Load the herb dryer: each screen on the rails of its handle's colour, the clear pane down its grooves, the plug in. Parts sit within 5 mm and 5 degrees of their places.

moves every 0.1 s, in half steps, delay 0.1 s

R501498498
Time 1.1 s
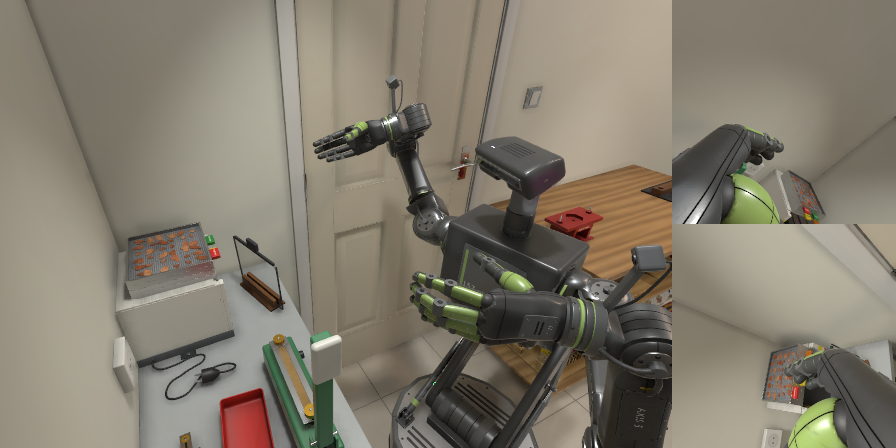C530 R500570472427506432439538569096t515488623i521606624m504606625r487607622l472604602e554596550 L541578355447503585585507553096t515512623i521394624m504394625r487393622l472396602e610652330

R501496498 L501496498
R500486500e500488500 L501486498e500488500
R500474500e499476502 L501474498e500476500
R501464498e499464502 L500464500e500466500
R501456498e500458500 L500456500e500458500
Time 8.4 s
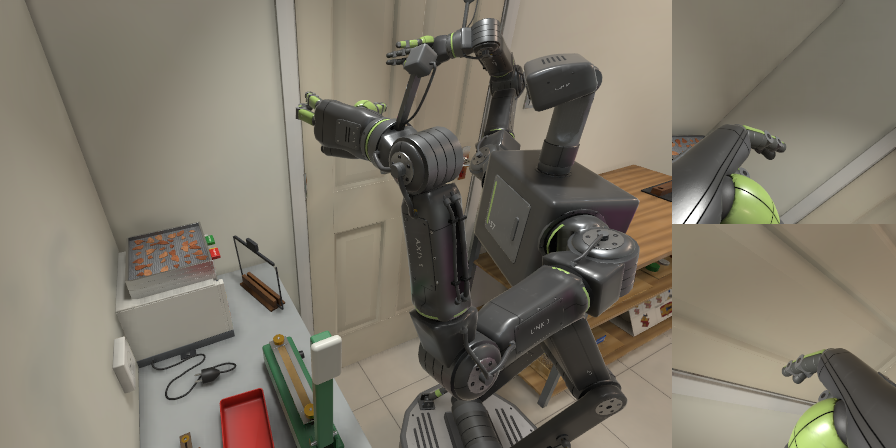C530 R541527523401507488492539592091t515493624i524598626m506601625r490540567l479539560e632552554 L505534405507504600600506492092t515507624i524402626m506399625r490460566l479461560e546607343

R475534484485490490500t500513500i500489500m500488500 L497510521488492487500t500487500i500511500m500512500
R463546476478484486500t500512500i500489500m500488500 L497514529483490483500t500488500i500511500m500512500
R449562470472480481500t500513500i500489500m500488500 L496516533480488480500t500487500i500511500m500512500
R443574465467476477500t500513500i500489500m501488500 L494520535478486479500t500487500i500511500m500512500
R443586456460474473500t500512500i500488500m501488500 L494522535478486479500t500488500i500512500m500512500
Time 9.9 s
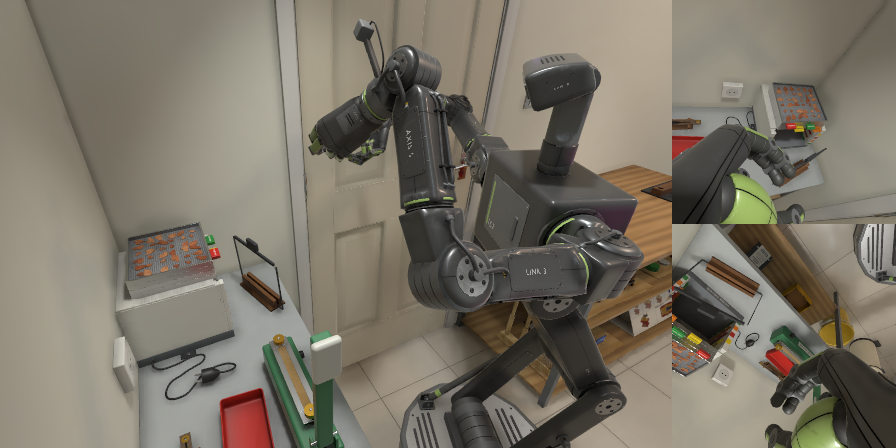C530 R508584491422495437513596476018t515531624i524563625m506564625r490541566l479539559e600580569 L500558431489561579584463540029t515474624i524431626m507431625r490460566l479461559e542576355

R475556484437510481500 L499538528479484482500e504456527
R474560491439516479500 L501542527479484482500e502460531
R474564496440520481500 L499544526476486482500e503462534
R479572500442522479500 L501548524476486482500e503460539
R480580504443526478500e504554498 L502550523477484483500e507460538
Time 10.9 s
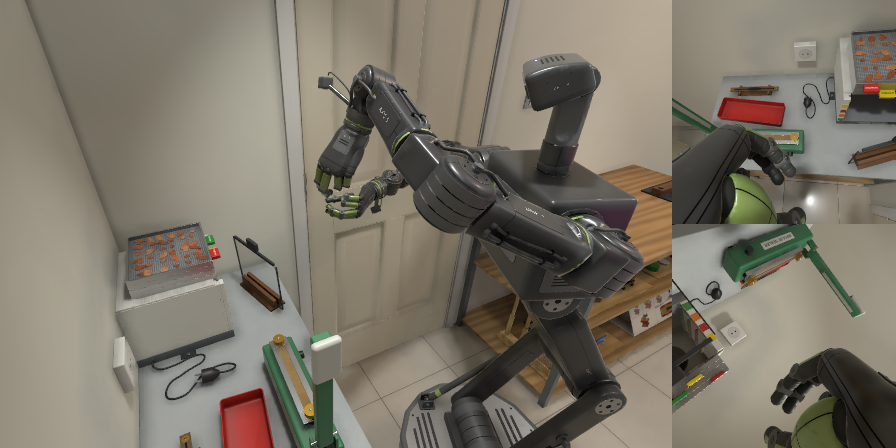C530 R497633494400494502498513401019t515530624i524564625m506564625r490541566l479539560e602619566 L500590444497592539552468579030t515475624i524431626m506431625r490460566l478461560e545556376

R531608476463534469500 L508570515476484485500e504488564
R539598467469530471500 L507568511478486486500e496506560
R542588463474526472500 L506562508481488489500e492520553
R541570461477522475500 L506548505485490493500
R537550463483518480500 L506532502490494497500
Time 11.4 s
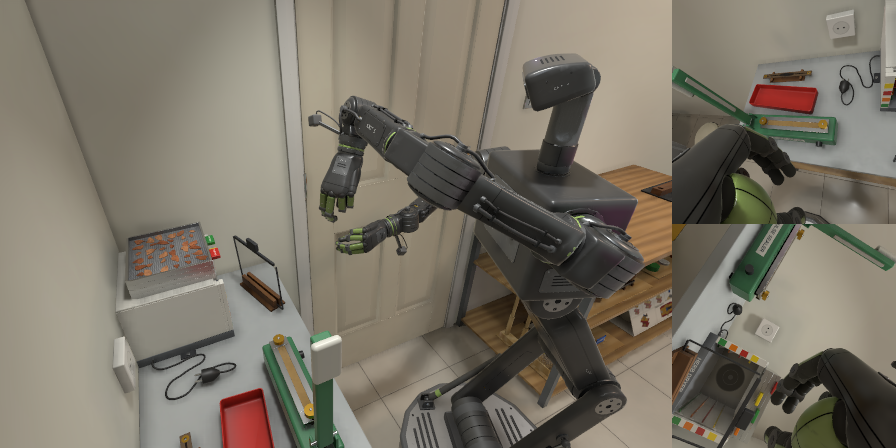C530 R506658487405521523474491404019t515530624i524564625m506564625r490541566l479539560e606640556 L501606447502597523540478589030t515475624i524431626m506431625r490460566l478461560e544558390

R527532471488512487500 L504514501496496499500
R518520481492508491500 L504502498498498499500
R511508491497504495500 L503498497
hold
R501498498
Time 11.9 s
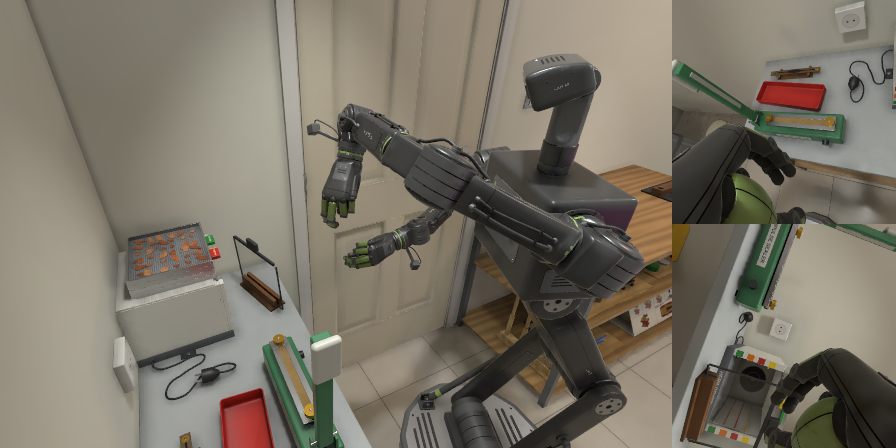C530 R511664483409530528467487406019t515530624i524564625m506564625r490541566l479539560e608646552 L501608447503598521538480590030t515475624i524431626m506431625r490460566l478461560e544559391

hold
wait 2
R503496497 L504496495
R503494497
L504496495
hold
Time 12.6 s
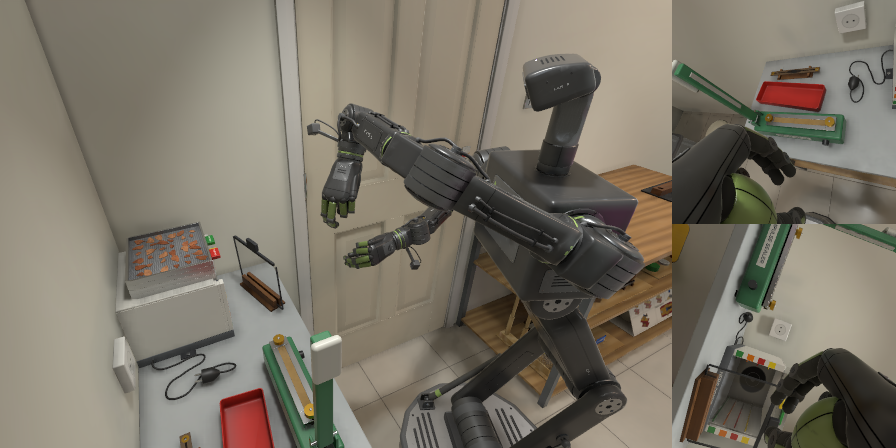C530 R511663483409530528467487406019t515530624i524564625m506564625r490541566l479539560e608646552 L502608447503598521538480590030t515475624i524431626m506431625r490460566l478461560e544559391

hold
hold
B502500498
B510501491
B522503481
B534505472
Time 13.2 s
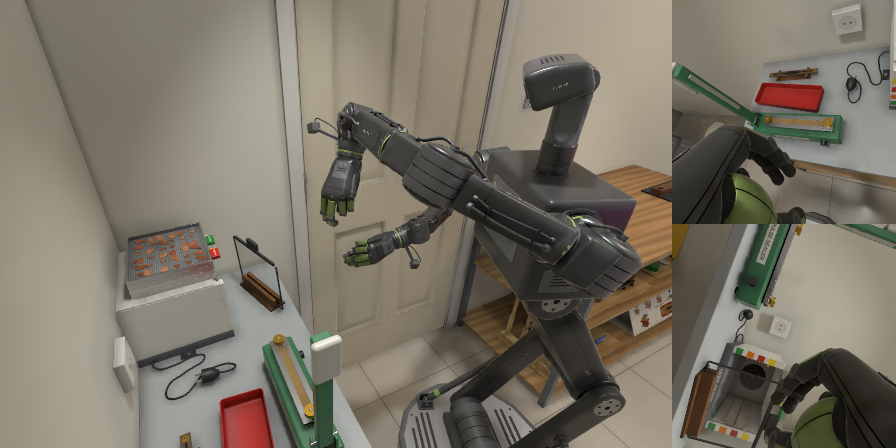C530 R509662485409529531465487407019t515530624i524564625m506564625r490541566l479539560e607646551 L499607449503598521541480589030t515475624i524431626m506431625r490460566l478461560e538559392

B543506464
B549506459
B551506456
B551505456
B547505459
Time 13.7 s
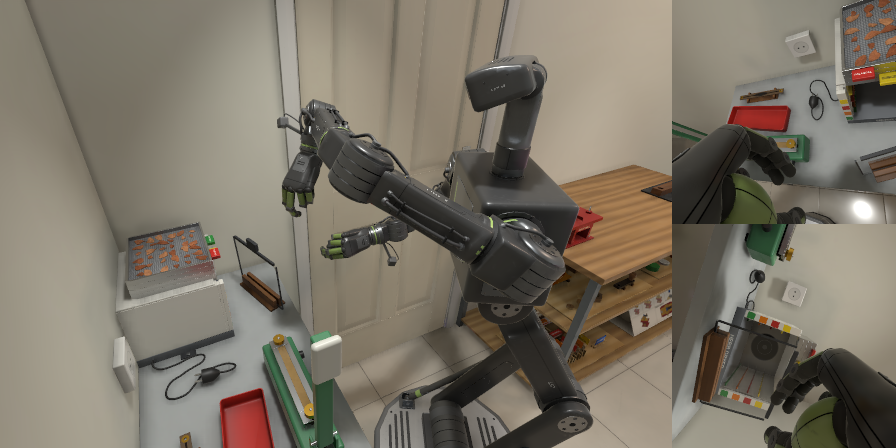C530 R488663500416530545449487415019t515530624i524564625m506564625r490541566l479539560e599646549 L472608466507598520555480581030t515475624i524431626m506431625r490460566l478461560e507559402

B540505465
B530504473
B520502483
hold
hold
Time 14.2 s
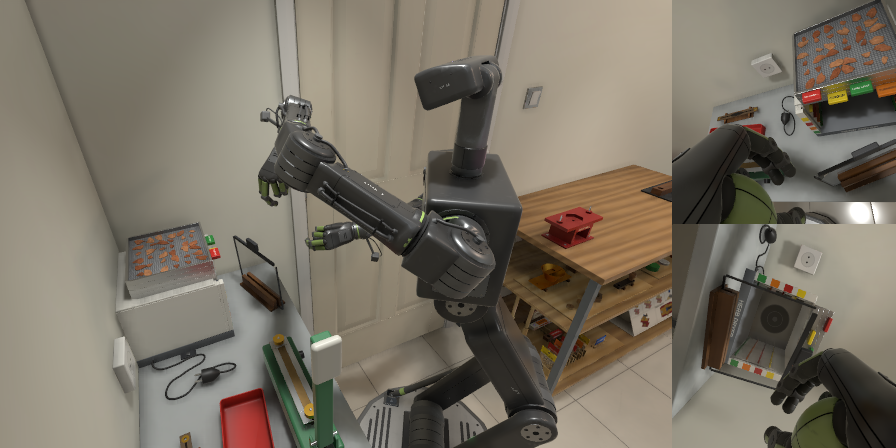C530 R481663508419530551443487419019t515530624i524564625m506564625r490541566l479539560e595646548 L463608475509598519561480577030t515475624i524431626m506431625r490460566l478461560e490559410

hold
hold
L494502498
hold
hold
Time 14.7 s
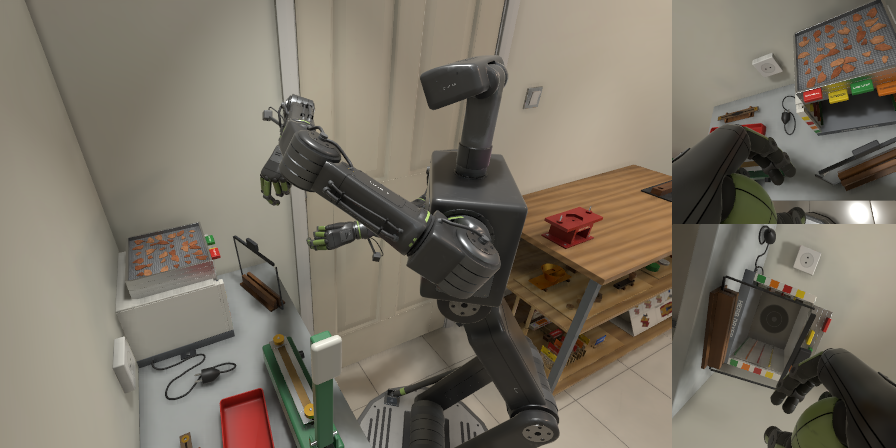C530 R482663507419530551444487418019t515530624i524564625m506564625r490541566l479539560e594646548 L464608475508598519561480577030t515475624i524431626m506431625r490460566l478461560e490559410

hold
hold
hold
L493508499500500503500
L480522504499502507500
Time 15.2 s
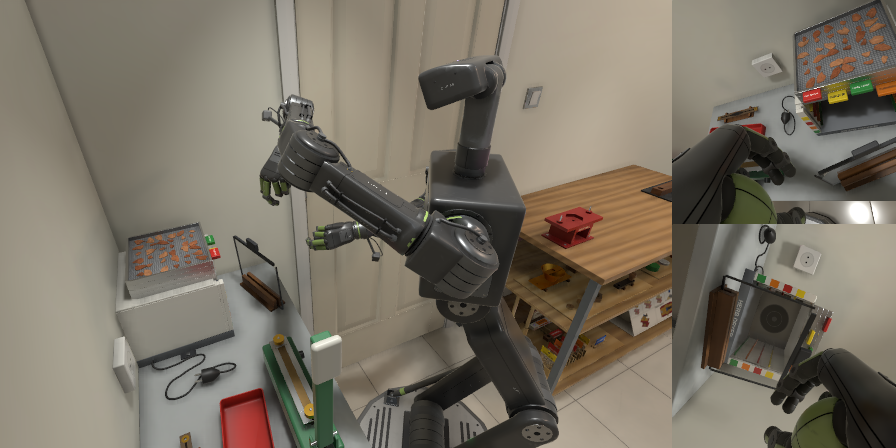C530 R482663507419530551444487418019t515530624i524564625m506564625r490541566l479539560e594646548 L463609475507598519561481577030t515475624i524431626m506431625r490460566l478461560e490559410

L469536508498504512500
L460546513497506516500e489540517
L450560515497506521500e483560520
L443568517498506524500e482574521
L443572517499506523500e485576524
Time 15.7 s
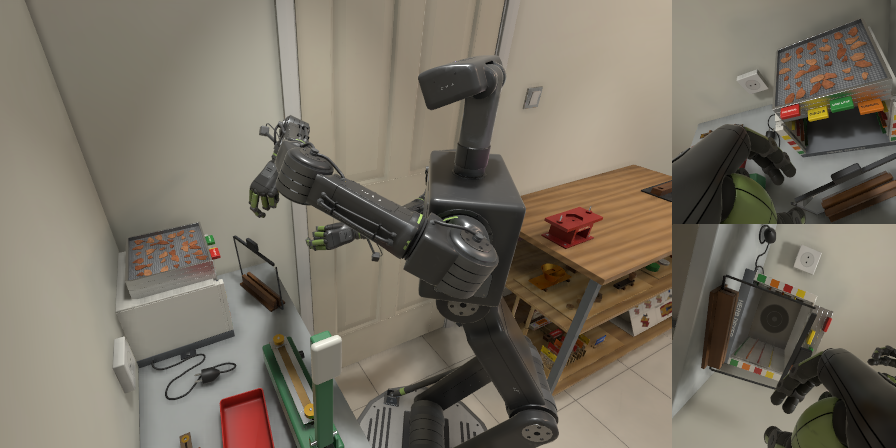C530 R482663507419530551443487418019t515530624i524564625m506564625r490541566l479539560e594646548 L450623479493598517567492574030t515475624i524431626m506431625r490460566l478461560e487572415

L452570517497506521500e491576523
L460566513497504519500e496574517
L470558511498504514500e500562516
L481546507499502510500e502548510
L490530502e502538507
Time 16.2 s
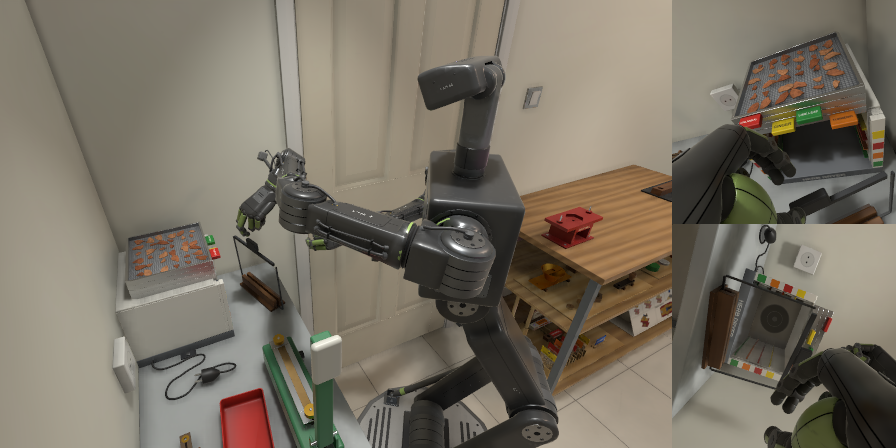C530 R482663507419530551444487418019t515530624i524564625m506564625r490541566l479539560e594646548 L440640483480597515570503571030t515475624i524431626m506431625r490460566l478461560e485589419

L496512499500500503500e502522501
hold
L503498497
hold
L503500497t500499500i500502500m500501500
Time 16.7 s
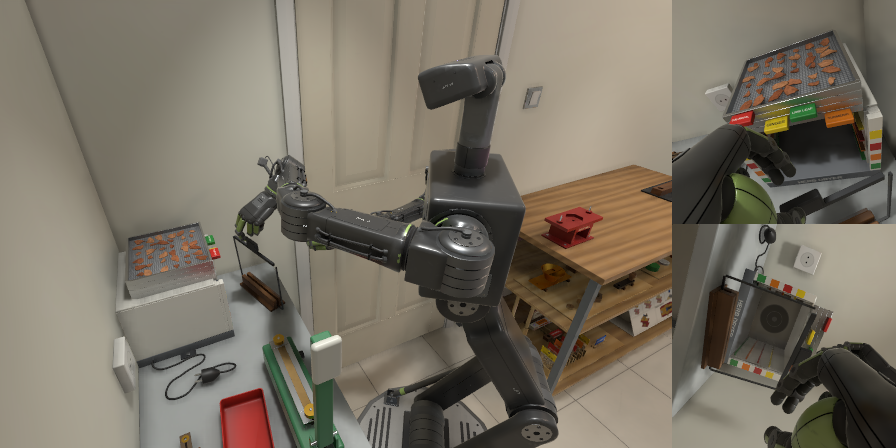C530 R482663507419530551444487418019t515530624i524564625m506564625r490541566l479539560e594646548 L439642483479597515570504571030t515475624i524431626m506431625r490460566l478461560e485592419

L501510498t500494499i500504499m500503499r500500499
L500524497t500497500i500504500m500504500r500499500
L500536497500502503500t500493499i500504499m500504499r500500499l501500499
L500542497t500500501i500501500m500502500r500500501l501500500
L501536496t500494499i500503499m500503499r500500499l500500499e502532501
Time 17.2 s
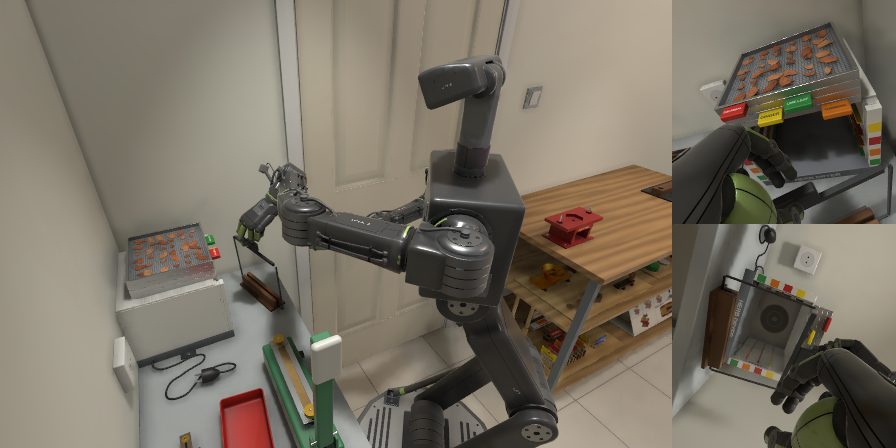C530 R482663507419530551444487418019t515530624i524564625m506564625r490541566l479539560e594646548 L439650483478596515571505570019t515470624i524436625m506435625r490460566l479461559e485597420

L503524497t500502501i500499501m500500501r500500501l500500501e503530500
L503512497i500499500
hold
Lt500502500
Lt500498499m500501499
Lt500493499i500502500m500503499r500500499l500500499
Lt500496500i500504500m500504500
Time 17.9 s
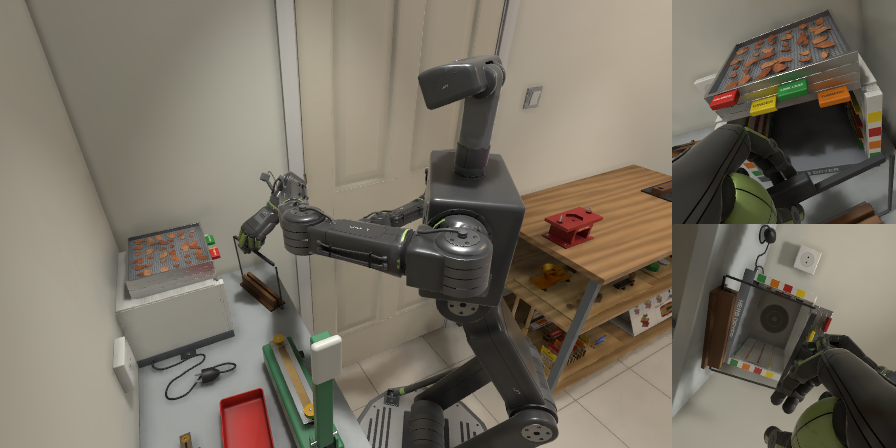C530 R482663507419530551444487418019t515530624i524564625m506564625r490541566l479539560e594646548 L439653483478596515571505570020t515470624i524435625m506436625r490460567l479461560e485601419

hold
Lt500499500i500501500m500501500
Lt501490497i499504499m500505498r500500498l500500499
Lt500498499i500501500m500502499r499500500l501500500
Lt501494498i500503499m500504499r500500499l500500499
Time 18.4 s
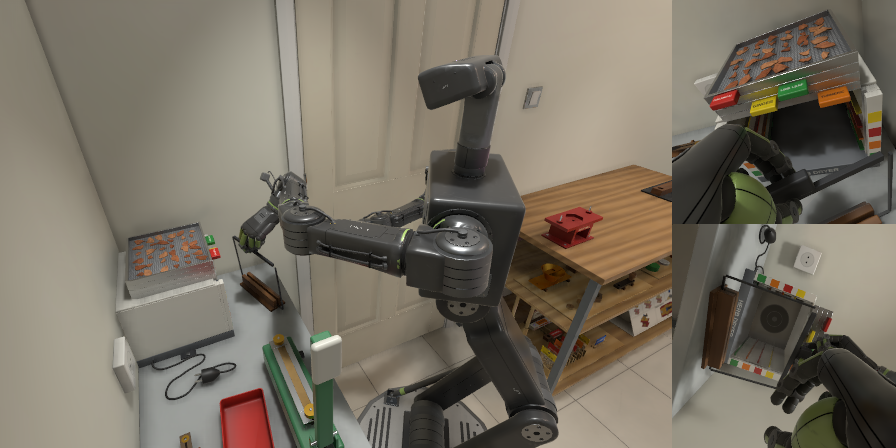C530 R482663507419530551444487418019t515530624i524564625m506564625r490541566l479539560e594646548 L439653483478596515571505570010t515464623i523439625m506440625r490460565l479461559e485601419

Lt501488496i499506498m499507497r500500497l501499498
Lt502483494i499508497m499509496
Lr500500497l501499497
Lr500500497
L501494498l500500498
L500484497r500500497l500500498
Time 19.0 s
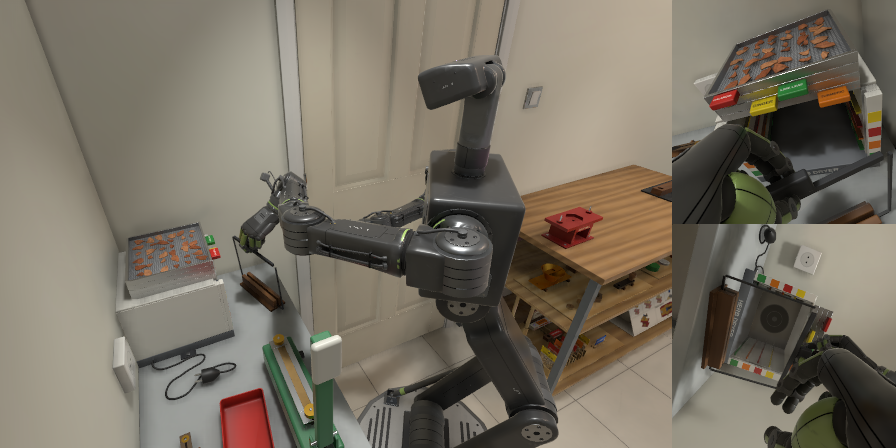C530 R482663507419530551444487418019t515530624i524564625m506564625r490541566l479539560e594646548 L439653483478596515571505570007t515463623i524440624m506441625r490460561l479460555e485601419

L501468496l500500498
L501454496r500499497l500499498
L503448497
L501452496
L501464496r500499499l500499498
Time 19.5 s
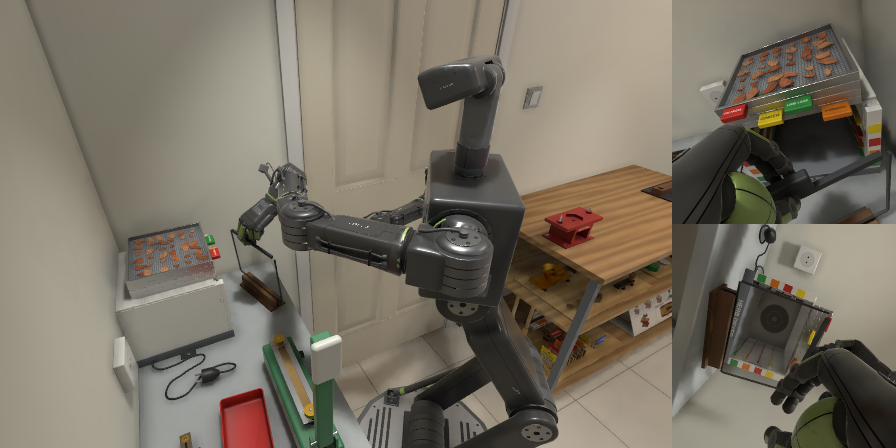C530 R482663507419530551444487418019t515530624i524564625m506564625r490541566l479539560e594646548 L438644483478596515571505570007t515463623i524440624m506441624r490459557l478459552e485595419

L501480496
hold
Lr499499499
hold
L504496495
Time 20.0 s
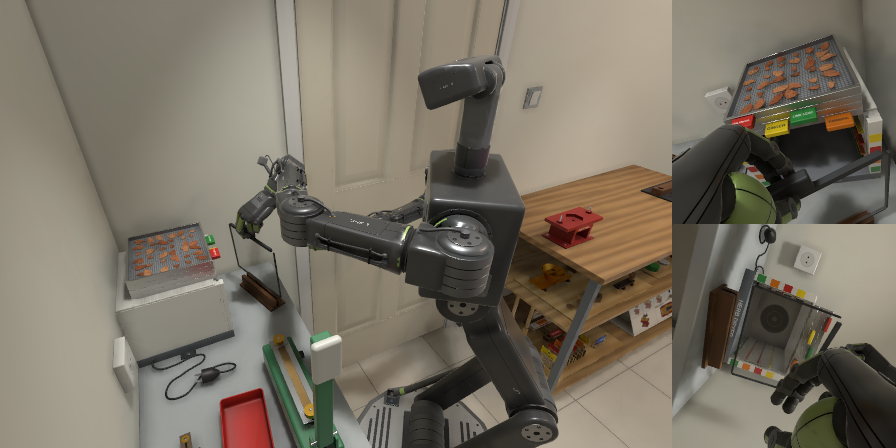C530 R482663507419530551444487418019t515530624i524564625m506564625r490541566l479539560e594646548 L438641483478596515571505570007t515463623i524440624m506441624r490458556l478458551e485594419

L509488487
L514480475
L521470460500502500500
L528462448499504502500e480472446
L532454441499504502500e482454438
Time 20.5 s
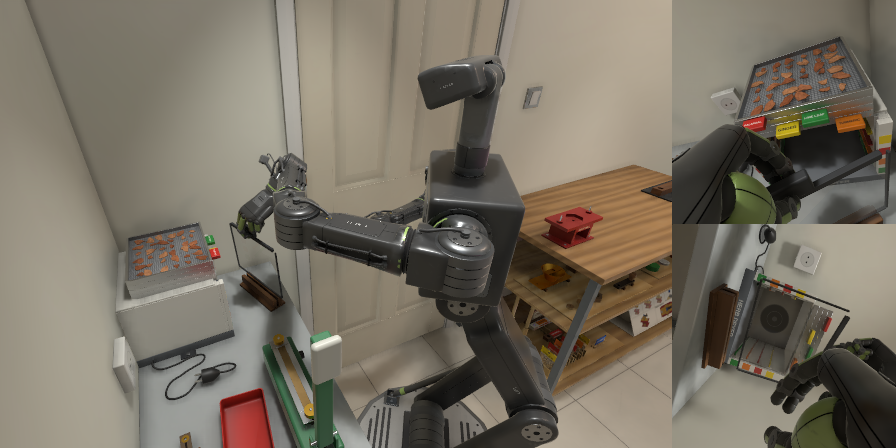C530 R482663507419530551444487418019t515530624i524564625m506564625r490541566l479539560e594646548 L442637477478596515572505570007t515463623i524440624m506441624r490458556l478458551e481591409

L536452436500504500500e486442436
L537450435500504500500e493432437
R500498497 L536452433499504502500e502424439
R491492492495500496500 L536452433499504502500e511420441
R479480487491502492500 L537450435500504500500e518420439
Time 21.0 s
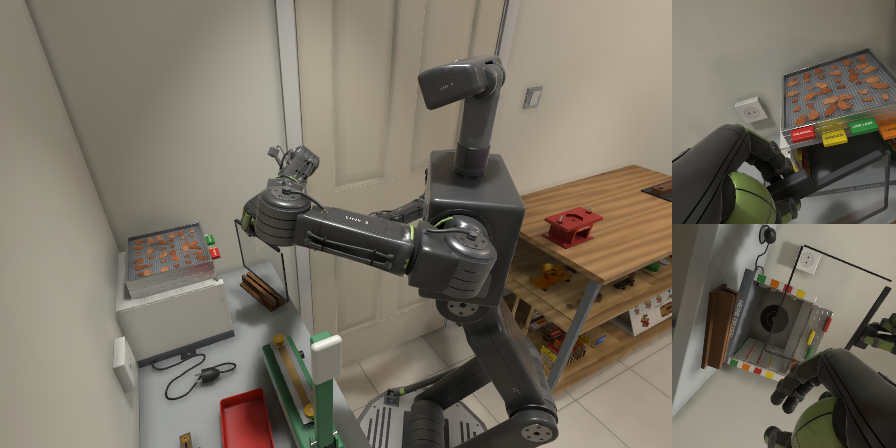C530 R482663507420530551443487419019t515530624i524564625m506564625r490541566l479539560e593646548 L450624460476596516574507567007t515463623i524440624m506441624r490458556l478458551e480573391

R462470480483504489500 L537450435498504499500e525422440
R448462472477506483500 L536452433498504499500e531426439
R441456468474506481500 L533452434500504500500e538428437
R439454467473504479500 L531454432500504500500e537442435
R438454465471504478500 L528456430497504500500e531466429
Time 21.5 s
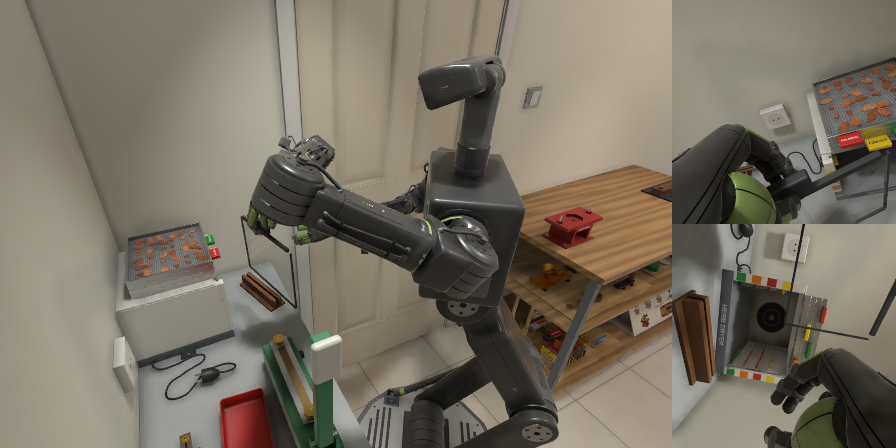C530 R469655501427550547438480425019t515530624i524564625m506564625r490540566l479539560e570648547 L459612442476596517577508564007t515463623i524440624m506441624r490458556l478458551e488554374

R436452467471506478500 L524458426497506500500e528484424
R436452467471506478500 L517464425500506500500e527494416
R436450467470506480500 L510468424500506500500t501485495i498508498r500499500e529504414
R436452467470506480500 L501474422500508500500e531514414
R436454467472506481500 L494478424499508502500e533520415
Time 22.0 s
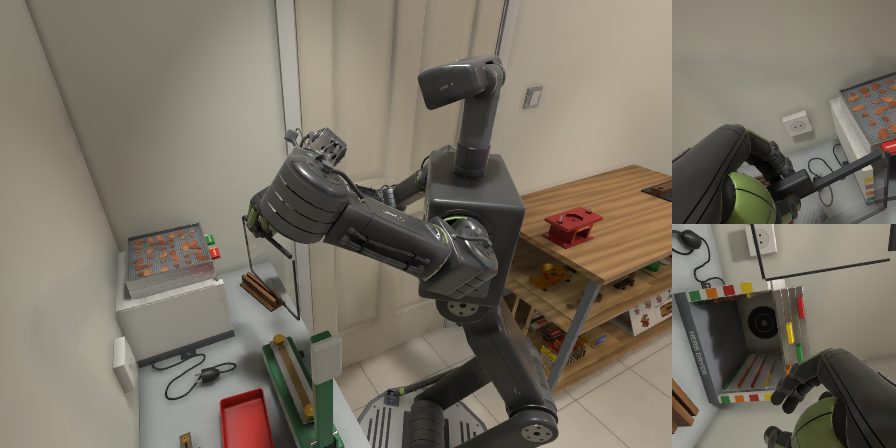C530 R451644492442575533429473435019t515530624i524564625m506564625r490540566l479539560e542645538 L463603423477596517580508559007t515463623i523441625m506441624r490457556l478458551e496553351

R434454467473506479500 L487484429499508502500e533526421
R434456467473506479500 L485490437500508500500e530530431
R432458466472506481500 L486494451500506500500
R430460464472506481500 L490496468499504502500
R430464464472506481500 L496498486
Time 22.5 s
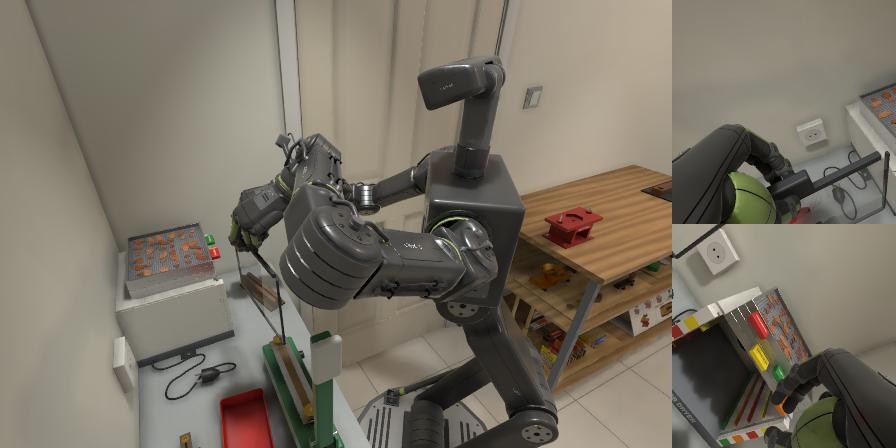C530 R433633482460591513420472447019t515530624i524564625m506564625r490540566l479539560e520636525 L459600406478596519584508554007t515463624i523441625m506441624r490457556l478458551e503560334

R433468464473506482500 Lt501484494m500508497
R436476464476506485500e451444459 L503496503500500500500
R442480466479506487500e459440468
R457486476485504490500
R473492485490502494500
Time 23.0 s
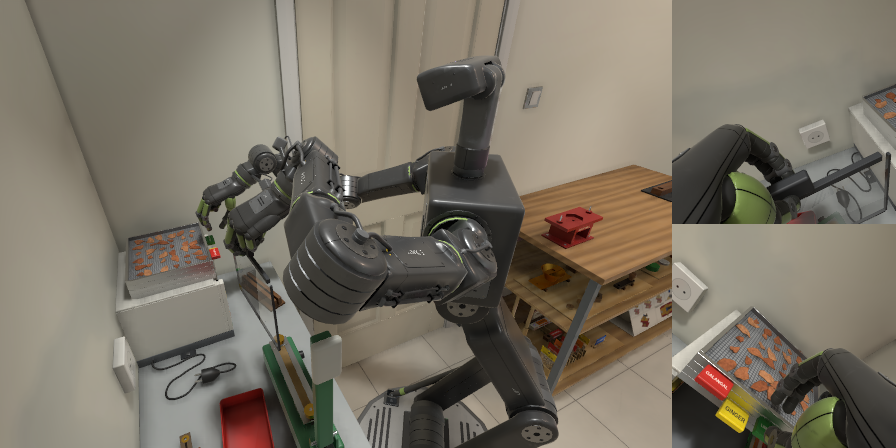C530 R416627471475597492413474457019t515530624i524564625m506564625r490540566l479539560e507621513 L458600405478596519584509553007t515463624i523441625m506441625r490457556l478458551e503560333

R488496492
hold
hold
hold
hold
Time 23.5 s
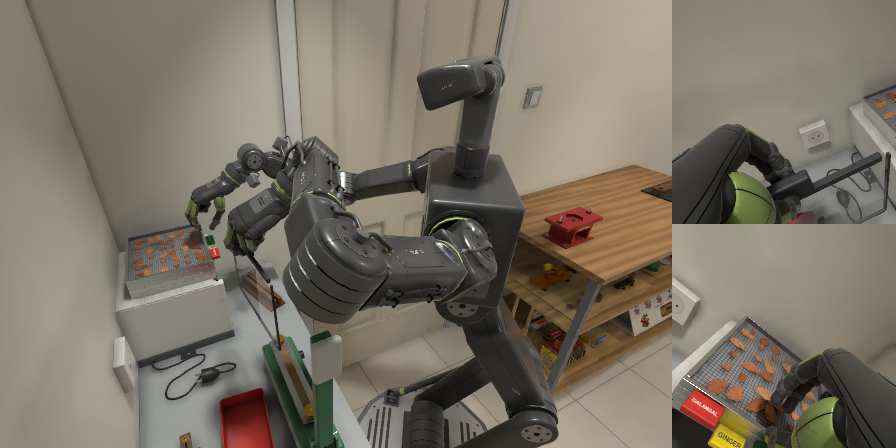C530 R413626469477597489413474458019t515530624i524564625m506564625r490541566l479539560e506620511 L458600405478596519584509553007t515463624i523441625m506441625r490457556l478458551e503560333

hold
R502500504 L503498503
R503500505 L503498505
hold
hold
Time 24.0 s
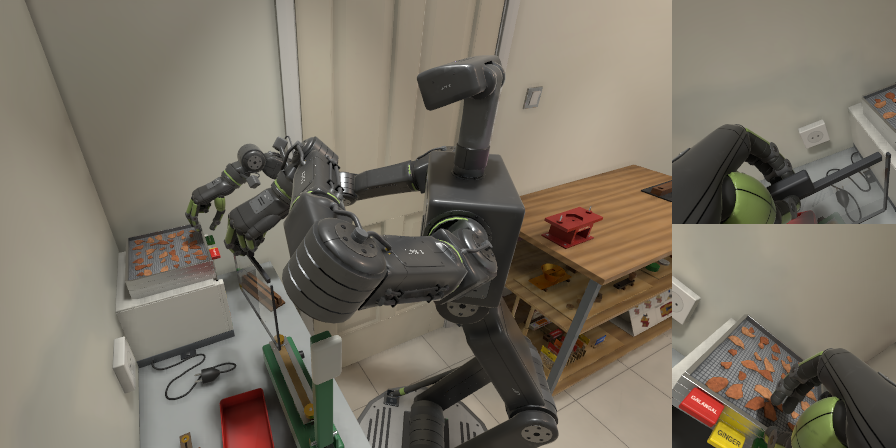C530 R413627470477597489413474458019t515530624i524564625m506564625r490540566l479539560e507620512 L458601405478596519584509553007t515463624i523441625m506441625r490457556l478458551e503560334

hold
R500506503
R496516502
R492528501 L503496503
R490532502
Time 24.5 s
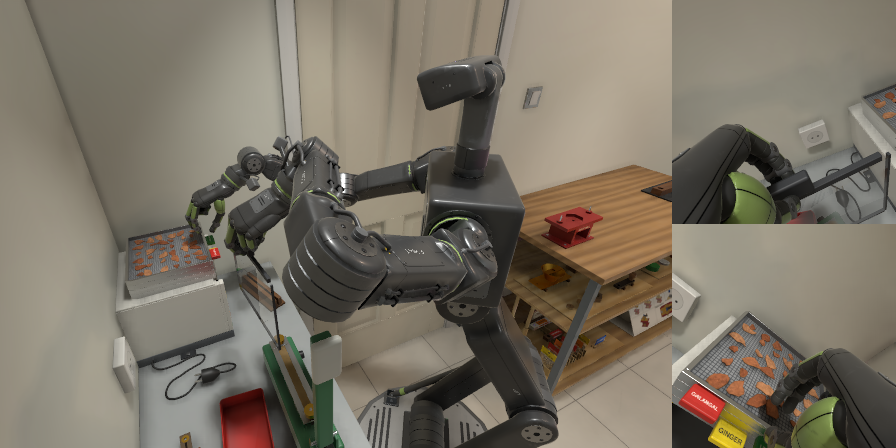C530 R412630470477597489413474458019t515530624i524564625m506564625r490540566l479539560e507622511 L458601405478596519584509553007t515463624i523441625m506441625r490457556l478458551e503560334

R492532503
R496528502
R500522503
R503514503
R503506503
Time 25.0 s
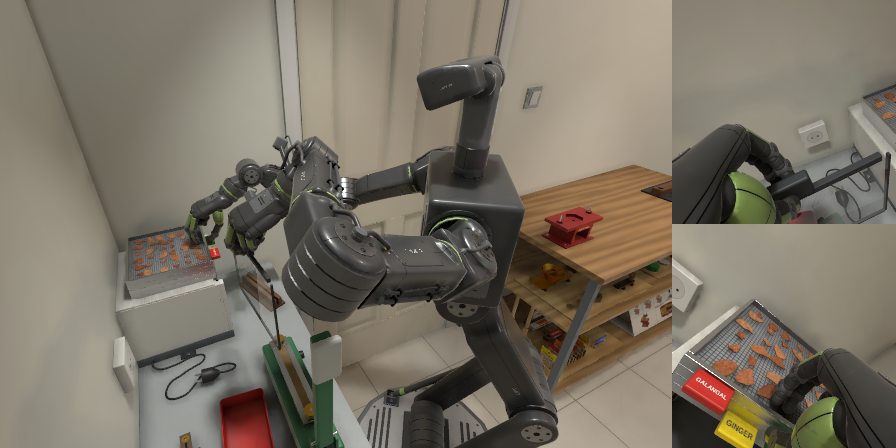C530 R410637470477597489413474458019t515530624i524564625m506564625r490540566l479539560e508624510 L458601405478596519584509553007t515463624i523441625m506441625r490457556l478458551e503560334

R503506503
Rt500498501
Rt500503501i500495500m500495500
hold
Rt500503501i500495500m500494500
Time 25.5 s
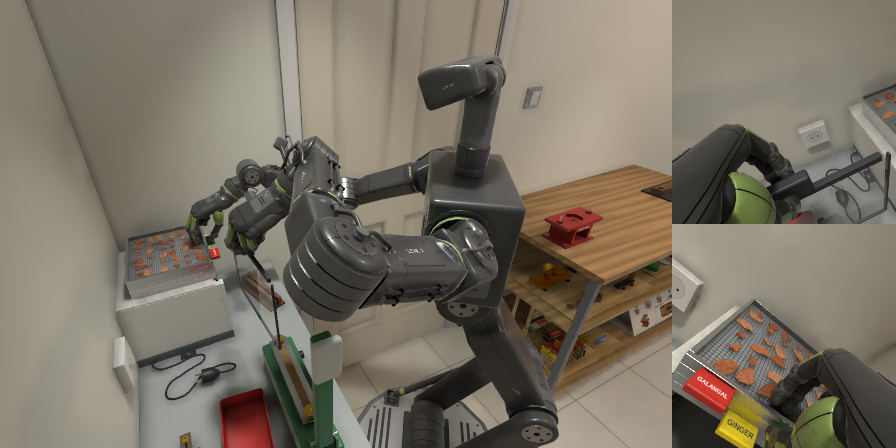C530 R410637470477597490413474458011t515534624i524561626m506561626r490540566l479539560e508624510 L458601405478596519584509553007t515463624i523441625m506441625r490457556l478458551e503560334

Rt500504500i500494500m500494500
Rt500504500i500495500m500494500
Rt499500500i500494500m500494500
Rt500499500i500494500m500494500
Rt502519492i498491496m499492495r500500498l500500499
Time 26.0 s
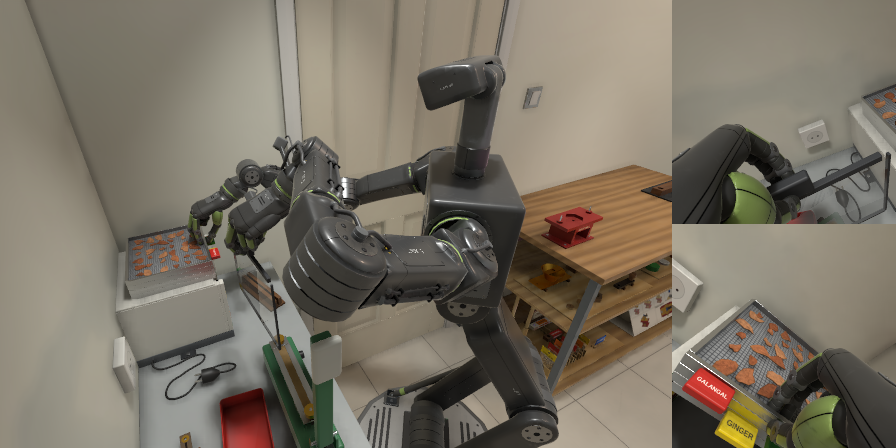C530 R410637470476596489413474458004t515535625i524555626m507554626r490540566l479539560e508624510 L458601405478596519584509553007t515463624i523441625m506441625r490457556l478458551e503560334

Rt505538480i496483491m498484489r500500497l501500497
Rt508549467i494478486m498478484
Rt507547469m498479486r500500497
R504498501497500503500m497478486r500500497l501500497
R506490502495500509500i493476487
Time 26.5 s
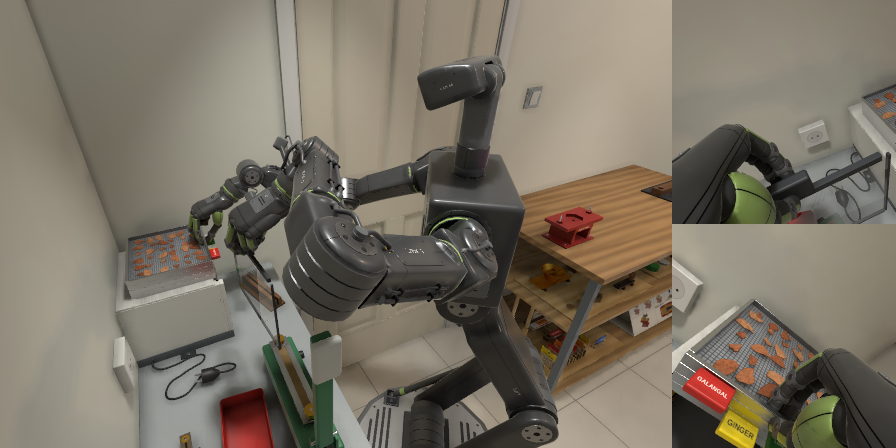C530 R410637470475596488413472459000t515539623i524554625m506554625r490540562l479539556e508625510 L458601405478596519584509553007t515463624i523441625m506441625r490457556l478458551e503560334

R505478504493500515500t508545470r500500497
R506468502492500519500m498477485r500500497l500500498
R507472501491500516500
R506478502492500512500t508543471i494474485m497476483r500501497l500500498
R504486501496500507500
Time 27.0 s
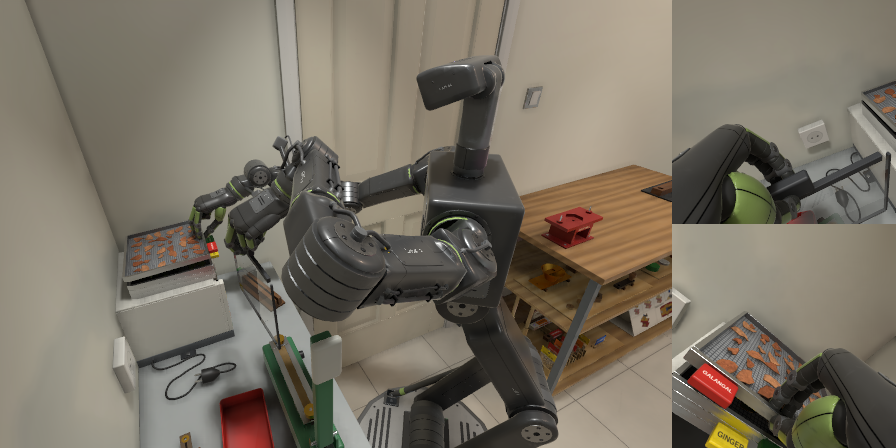C530 R410632470463591483417459461000t515541623i524555626m506555626r491540558l479539553e511630513 L458601405478596519584509553007t515463624i523441625m506441625r490457556l478458551e503560334

hold
R503496500499500502500t507543472m497475483r499501499l500501499
hold
hold
Rr500501499l500501499
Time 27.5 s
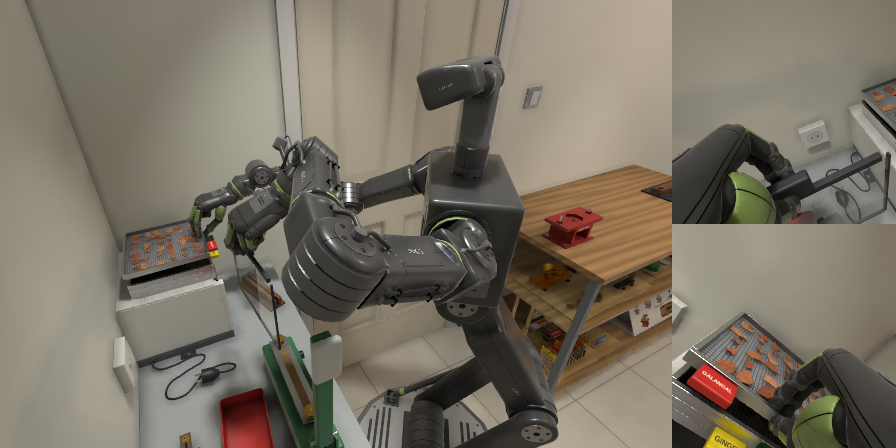C530 R410632470462591483418458461000t515541623i524555625m507555626r490542557l479540552e511630513 L458601405478596519584509553007t515463624i523441625m506441625r490457556l478458551e503560334

hold
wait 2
R518496507
R535496514e519514530
R556496524499502504500e531522544
R572498530
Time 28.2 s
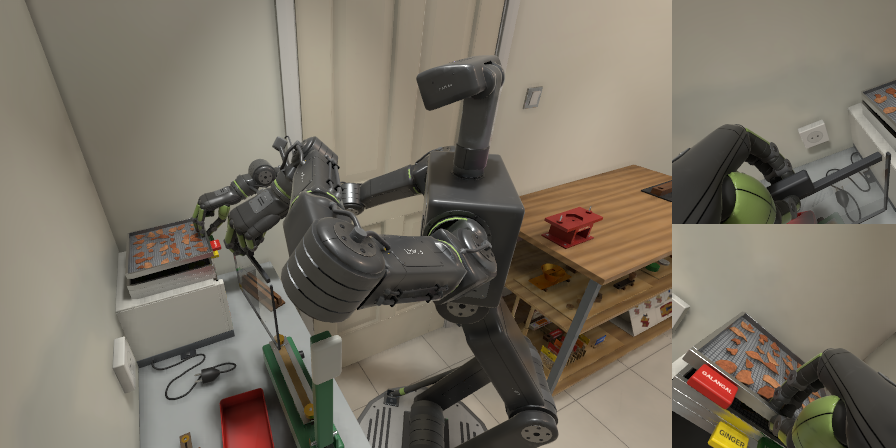C530 R415631472462591483418458461000t515541623i524555625m507555626r490542556l478541551e515633519 L458601405478596519584509553007t515463624i523441625m506441625r490457556l478458551e503560334

R584498534499502502500
R591498538500502500500
R595498539502502501500
R595500539500504503500t508542473m497474482r500501500l500501500 Lt500485494i500507497
R593500539
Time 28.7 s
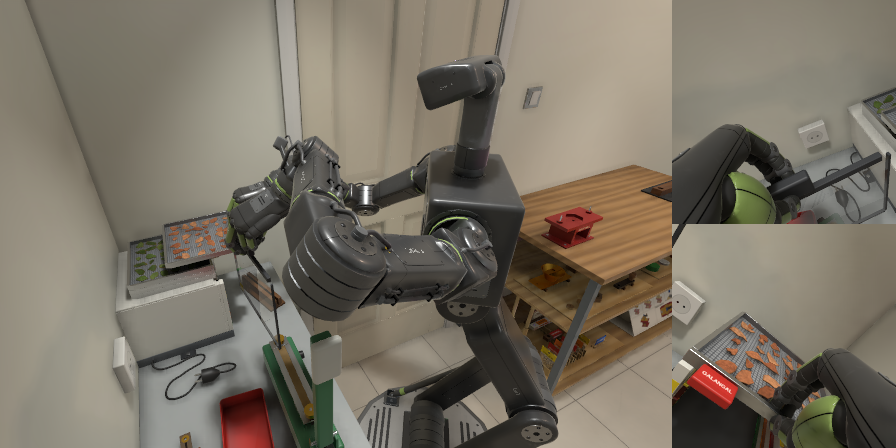C530 R438631481459590485418457463000t515541623i524555625m507555626r490542556l478541551e532642533 L458601405478596519584509553007t515463624i523441625m506441625r490457556l478458551e503560334

R595498539500502500500
R595498539502502501500
R593502539500504503500
R584522534499504502500
R570546526500504500500
